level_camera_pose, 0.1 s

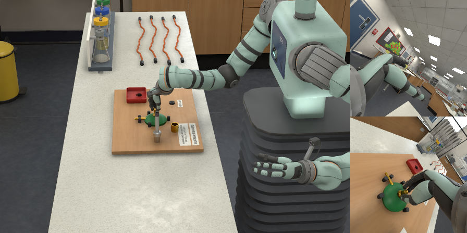R -57 1075 1885, 0 100 0, -41 0 91, 14, tips 12 26 104, 20 53 106, 5 53 106. L 228 853 1234, -95 -11 29, 25 30 92, 81, tips 13 10 103, 18 -89 104, 3 -89 105. Base. Camera 1145, 1 51 86, 100 -1 0
R486769721500600500459500591014t500500500i500500500m500500500 L557713558405489529525530592081t500500500i500500500m500500500 B500500500

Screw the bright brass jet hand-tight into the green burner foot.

R486768721500600500449500586019t500496501i500503500m500503500
